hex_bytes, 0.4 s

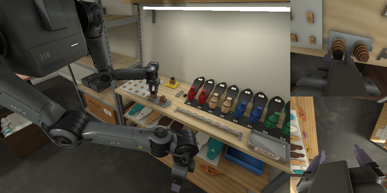R 110 583 262, 0 100 0, -36 0 -93, 94. L 43 615 911, 0 100 0, 79 0 -61, 42. Base. Camera 699, -2 59 81, 100 4 0

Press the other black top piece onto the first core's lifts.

80080080080080080000093190D77E7EF8ED9CF8D0800800800
